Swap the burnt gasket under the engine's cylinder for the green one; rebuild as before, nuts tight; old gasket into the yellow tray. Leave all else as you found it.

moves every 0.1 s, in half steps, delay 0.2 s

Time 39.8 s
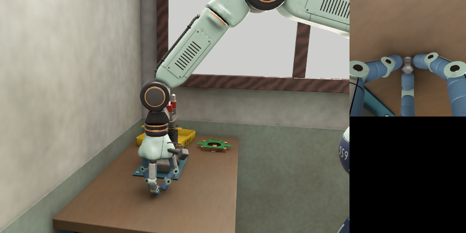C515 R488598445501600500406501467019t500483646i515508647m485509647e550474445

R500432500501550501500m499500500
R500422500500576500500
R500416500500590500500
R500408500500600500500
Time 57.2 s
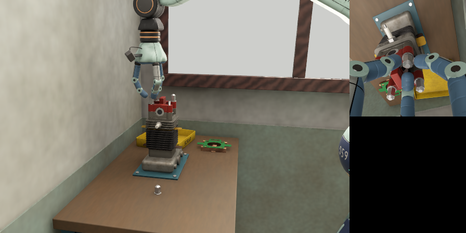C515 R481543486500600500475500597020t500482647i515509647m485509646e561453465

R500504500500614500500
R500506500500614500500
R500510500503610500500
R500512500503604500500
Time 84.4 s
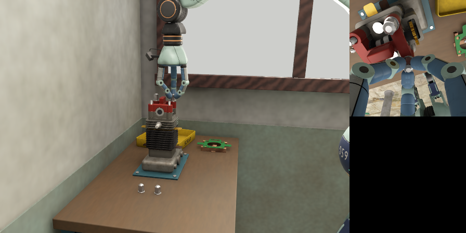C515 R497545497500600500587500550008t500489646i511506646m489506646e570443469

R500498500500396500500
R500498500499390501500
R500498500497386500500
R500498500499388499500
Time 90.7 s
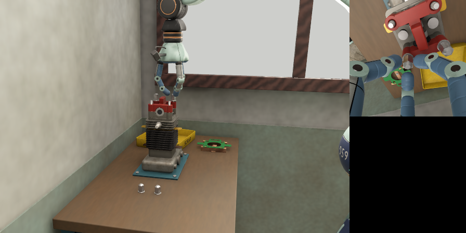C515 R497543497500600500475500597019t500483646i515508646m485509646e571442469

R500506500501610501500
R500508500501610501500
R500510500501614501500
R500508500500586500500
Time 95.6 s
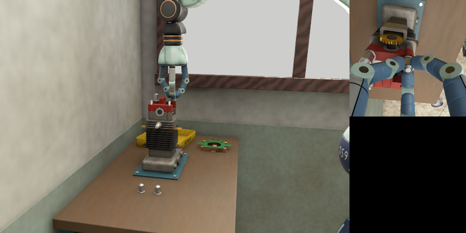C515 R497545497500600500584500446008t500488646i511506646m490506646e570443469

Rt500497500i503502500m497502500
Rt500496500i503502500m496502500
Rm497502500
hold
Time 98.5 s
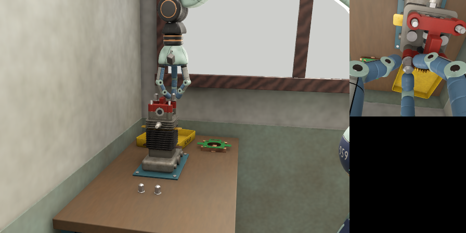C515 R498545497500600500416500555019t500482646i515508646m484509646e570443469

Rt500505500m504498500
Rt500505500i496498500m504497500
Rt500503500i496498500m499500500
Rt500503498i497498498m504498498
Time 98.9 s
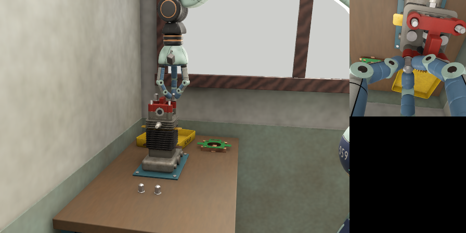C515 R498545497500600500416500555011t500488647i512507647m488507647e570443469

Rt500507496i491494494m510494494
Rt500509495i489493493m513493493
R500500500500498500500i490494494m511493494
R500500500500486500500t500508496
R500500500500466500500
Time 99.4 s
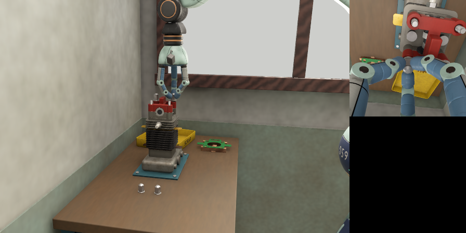C515 R498545497500600500416500554009t500488646i511506646m489507646e570443469

R500500500500434500500
R500500500497404500500
R499500499497390500500t500509495i489493493m512493493
R499500499500388500500t500511494i487492492m514493492
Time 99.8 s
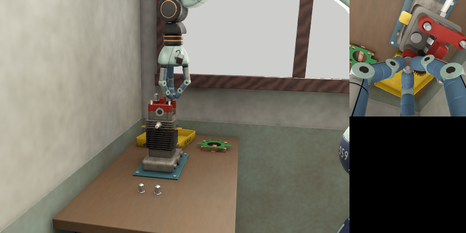C515 R498545497500600500400500509009t500488646i510506646m488506646e570443469

R499500499500388500500t500512493i486492491m516492490
R499498499499386499500m516492491
R499498499499386499500i487492492
R499500499500386500500t500512494
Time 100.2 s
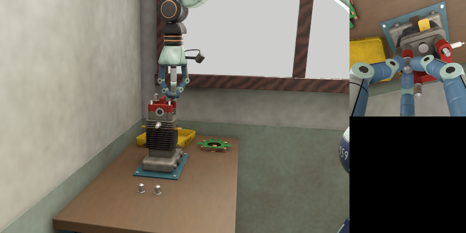C515 R498545497500600500428500431008t500488646i510506645m489506646e570443469

R499500499500386500500
R499500499499384499500
R499498499499388499500
R500498500497388500500
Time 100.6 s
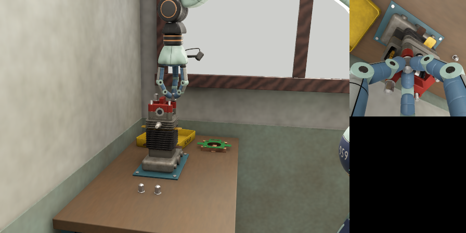C515 R498545497500600500507500400008t500488646i510505646m489506646e570443469

R501496499497388500500
R500496497500396500500
R499496499500434500500
hold
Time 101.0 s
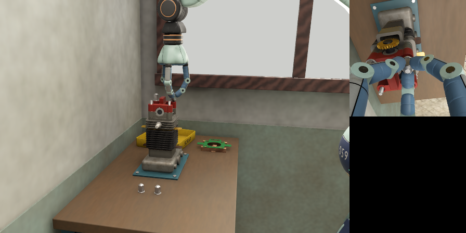C515 R498544497500600500578500437008t500488646i511505646m489506646e570443469

hold
Rt500508496i490496495m510495495
hold
R501492499
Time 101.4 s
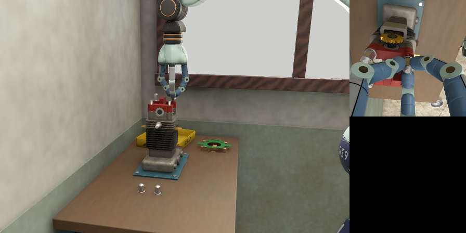C515 R497544497500600500584500446008t500488646i511506646m489507646e570443469

R501484499m510494494
R500474500
R499468499
R498466486500508500500
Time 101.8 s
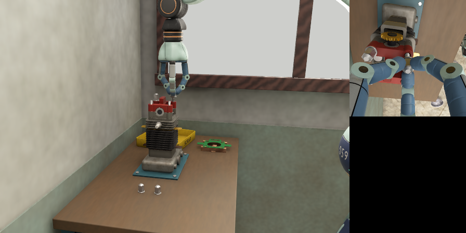C515 R498540497500600500584500445009t500488646i510506646m489507646e571441469

R493470468500522500500
R489482446500550500500
R486494427500578500500
R485498414500596500500t500509496i490494494m511494493
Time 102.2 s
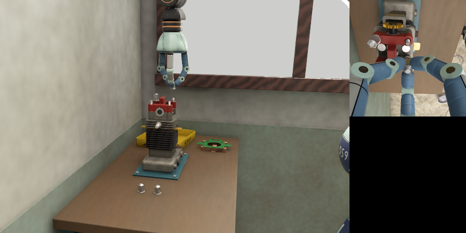C515 R496534490500600500572500430009t500488646i510506646m489507646e573439465

R485502409501604499500t500510495i488493493m513493492
R484508407503606500500t500511494i487492492m515492491
R482520408501608501500t500512494i486492491m515491491
R486542421499610501500
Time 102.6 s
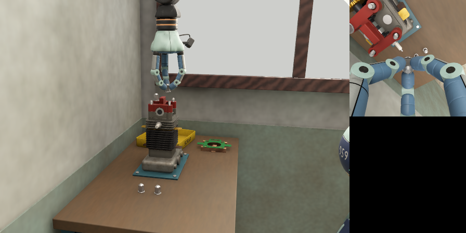C515 R493535470500600501503501400008t500489646i510506646m489507646e572438456

R488564438499610501500
R494580463500608500500
R498592483500604500500
R500598494501580501500
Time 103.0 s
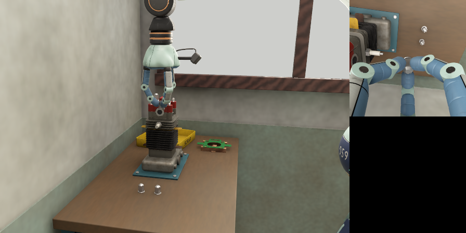C515 R490548456501600500428500430008t500489646i510506646m489507646e566444451

R501602499501554501500
R500604500499526501500
R500604500499508501500
R500594500
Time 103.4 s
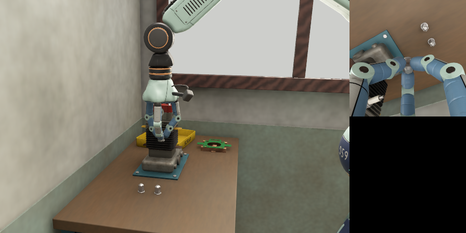C515 R490571455501600500406501467008t500489646i510506646m489507646e559455451

R500584500
R500570500
R501560501
R500544500t500509495i488494493m513493492
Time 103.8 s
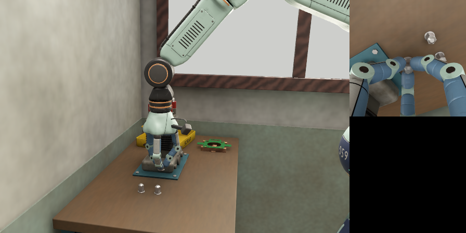C515 R490590456501600500405501468008t500489646i510506646m489507646e553467451

R501532499t500508496i491495495m510494494
R501522499
R500514500
R499506501
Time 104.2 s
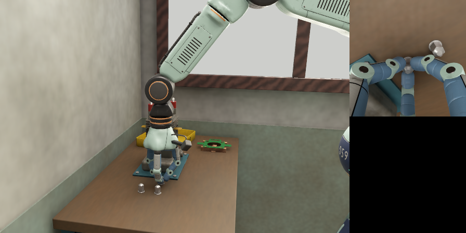C515 R490598455500600500405500468009t500489646i510506646m489507646e550473452

Ri489494494m511494494
R500504500t500510495i488493493m513493493
Rt500511494i486492492m514492492
Rt500509496i489494494m511494494
Rt500503499i496498498m504498498
Rt500499500i501501500m499501500
Rt500497500i503502500m497502500
Rt500497500i503502500
Rm498501500
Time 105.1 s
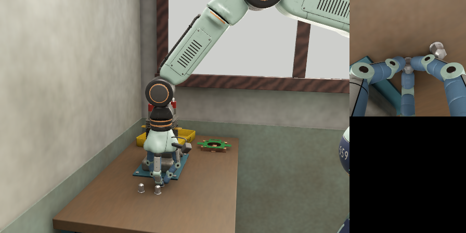C515 R490598455500600500405500467011t500487646i512507646m488507646e550473452

Rt500497500m499500500
Rt500498500
R500496500
R500480500
R500458500500504500500i501500500
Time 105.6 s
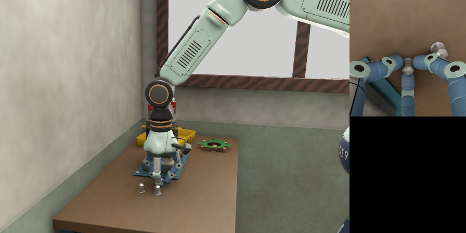C515 R490599456500600500405500467017t500484646i514508646m486508646e550473452

R500438500500532500500t500499500i501500501m499501501
R500426500500562500500
R500416500501584499500i501501501
R500408500501598499500
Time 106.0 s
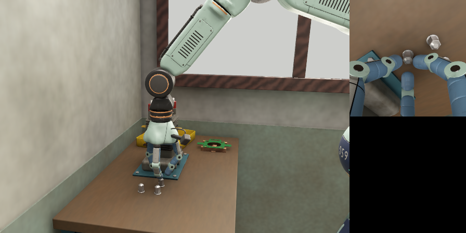C515 R490588455500600500401500484018t500483646i515508646m485508646e554464451

R500408500501602501500
R499408501501602501500
R499406501500602500500
R500408503500602500500
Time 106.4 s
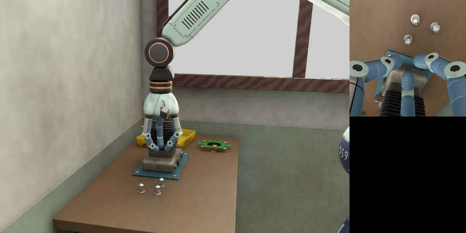C515 R490568456499600500416499554019t500482646i515509647m485509647e561451451

R499410511500602500500
R496414522501600499500
R492426542501602499500
R491440562500602500500
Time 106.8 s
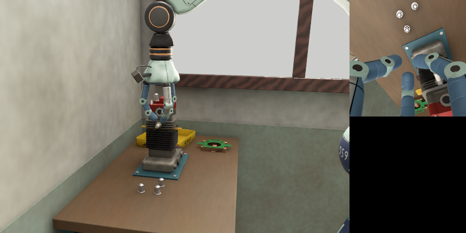C515 R490548457499600500478500597020t500482646i515509647m485509647e567443452

R489462577500602500500
R487482587500602500500
R487498590501600501500
R487504590503596500500
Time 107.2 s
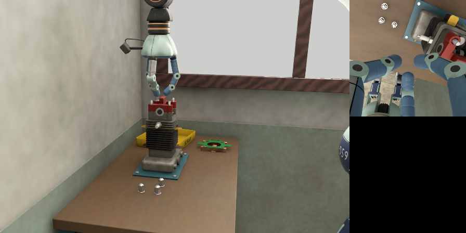C515 R488536472500600499553500585020t500482646i515509647m485509647e568443459

R488508589501572499500
R487512584501544501500
R489524563501520501500
R495536539
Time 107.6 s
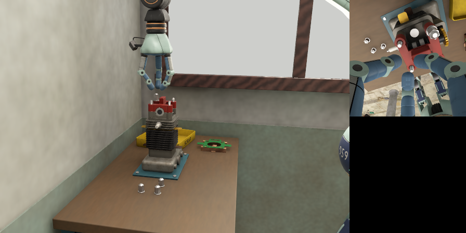C515 R485537492500600499593500538020t500482646i515509647m485509647e564451468

R498536518
R498526504
R500514500
R501506499
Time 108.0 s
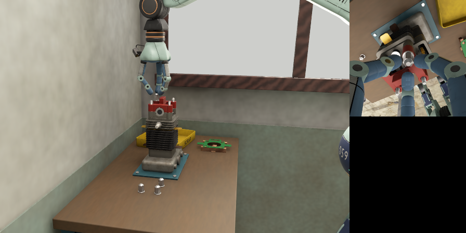C515 R484544500500600500595500533020t500482646i515509647m485509647e562455472

Rm498501501
Rm497502502
Rt500504501i495497500m502499502
Rt500504500m502499501
Rt500505500m503499501
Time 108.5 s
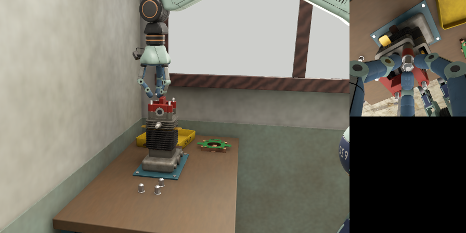C515 R484545500500600500594500533018t500482646i515509647m487507646e562456472

Rt500506499i499499499m499501500
Rt500501500i498499499m501500500
Rt500506496i489494494m509496495
Rt500512493i481489489m517491490
Rt500517490i477487484m521488485
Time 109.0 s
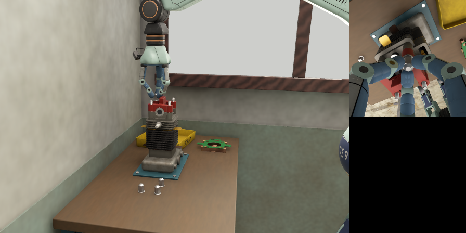C515 R484545499500600500594500533009t500487646i512507647m490506646e562456472

R500500500500498500500t500516491i478487485m520489486
R499500499500486500500
R499498499500468500500
R500498500500432500500t500510495i484491491m514493492
R500498500499402499500t500512494i482490489m516491490
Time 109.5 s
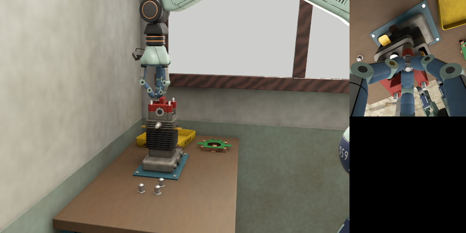C515 R484545499500600500592500540008t500488646i511506646m490505645e562456471

R499498499499390499500t500511494i483490490m515492491
R499500499497386500500t500513493i481489488m517491489
R499500499497386500500t500514492i480487486m520489487
R499500499499386499500t500515492i479487485m521489486
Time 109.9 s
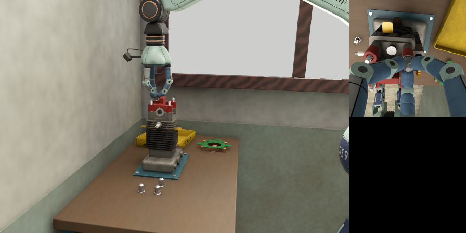C515 R484545500500600500541500591008t500488646i511507647m490505646e562456472

R499500499500386500500
R499500499497386500500
R499498499497386500500
R500500497499386499500
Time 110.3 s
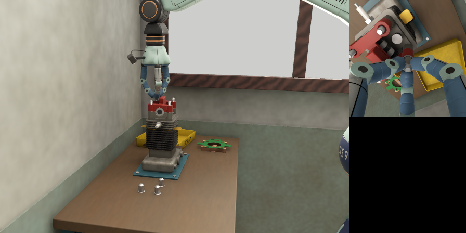C515 R484545500500600500456500590008t500488646i510507646m490505646e562456472

R500500497500386500500
R500500497499386499500
R500500497499384499500
R500500497499386499500
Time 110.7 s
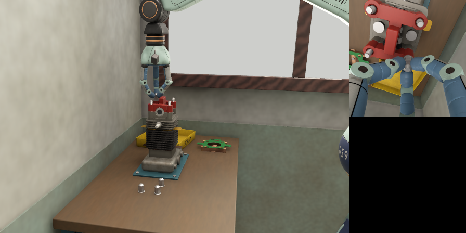C515 R484545500500600500403500524008t500488646i510507646m490505646e562456472

R500500497499386499500i481487487
R500500497499384499500
R500500497499386499500
R501500499499384499500
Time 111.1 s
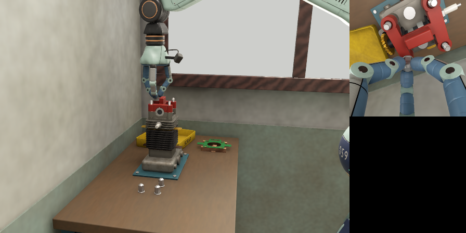C515 R484545500500600500419500441008t500488646i510507646m490504646e562456472

R501500499499384499500
R501500499499384499500
R501500499499386499500
R501500499497386500500
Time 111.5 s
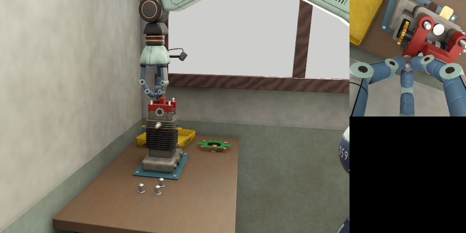C515 R484545500500600500494500400008t500488646i510506646m490504646e562456471

R501500499497384500500m522491485
R501500499500392500500
R500500500500432500500
R500500500500478500500
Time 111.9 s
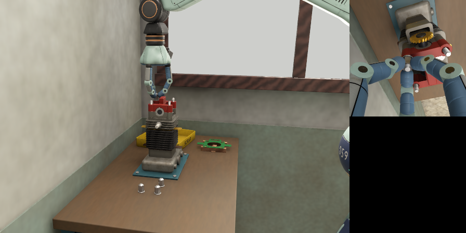C515 R484545499500600500572500430008t500488646i510506646m490505646e562456471

Rt500513493i482489489m518492489
Rt500511494i485491491m515494491
Rt500508496i489493494m511495494
Rt500503499i496497498m504498498
Rt500499500i501500500m499500500
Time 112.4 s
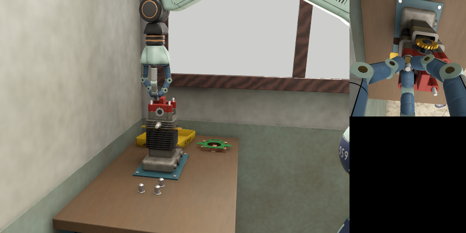C515 R484545499500600500584500445009t500487646i511506647m490505646e562456471

R500500500t500497500i503501500m498501500
Rt500496500i503502500m497502500
hold
Rt500499500
Ri501501500m498502500
R500500500500502500500t500499500
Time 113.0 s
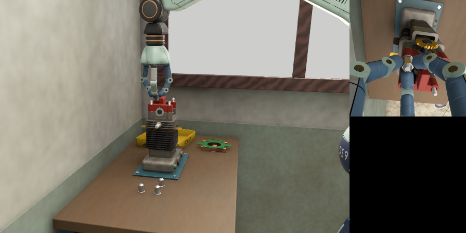C515 R484545499500600500584500445017t500483646i515508647m487507646e562456471

R500498500500514500500t500499500
R500494500500532500500m499501501
R500490500500566500500
R500490500500596500500
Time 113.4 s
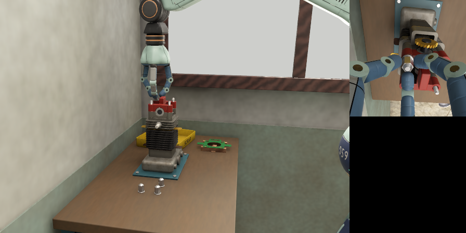C515 R484544499500600500577500436019t500482646i515509647m485508646e562455471

R500494500501608501500
R500498500503610500500
R500500500501612499500
R500500500500610500500
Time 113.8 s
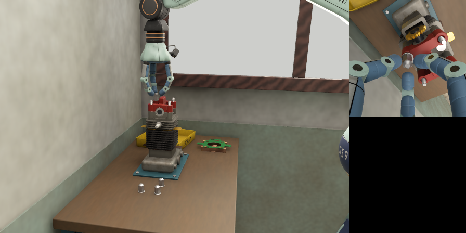C515 R484543499500600500508500400020t500482646i515509647m485509647e562455471

R500500500501612501500
R500500500501610501500
R500500500500610500500
R500500500500612500500
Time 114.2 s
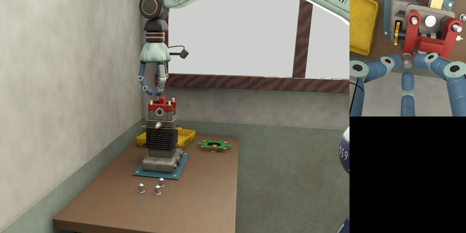C515 R484543499500600500431500428020t500482646i515509647m485509647e562455471

R500500500501612501500
R500500500501610501500
R500500500500612500500
R500500500500614500500
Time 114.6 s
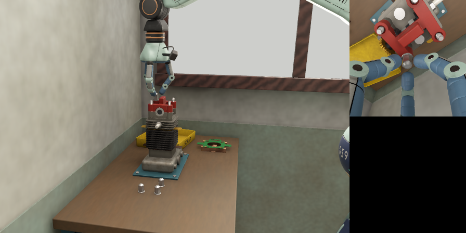C515 R484543499500600500400500503020t500482646i515509647m485509647e562455471

R500500500500612500500
R500500500501612501500
R500500500503612500500
R500500500500610500500
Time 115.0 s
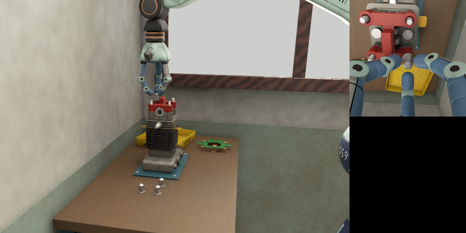C515 R484543499500600500438500578020t500482646i515509647m485509647e562455471

R500502500500610500500
R500500500501610501500
R500502500503612500500
R500506500503612500500
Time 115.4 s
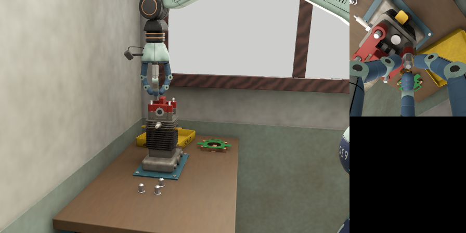C515 R484543499500600500517500599020t500482646i515509647m485509647e562455471

R500510500501612501500
R500510500501602501500
R500506500500566500500
hold
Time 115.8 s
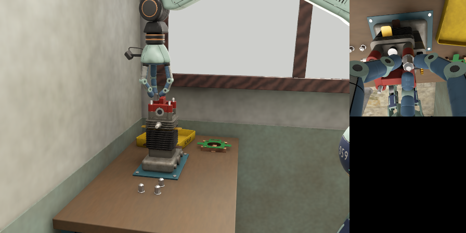C515 R484545500500600500584500555020t500482646i515509647m485509647e562455471

Rm498499500
hold
Rt500505500i495497500m503496500
hold
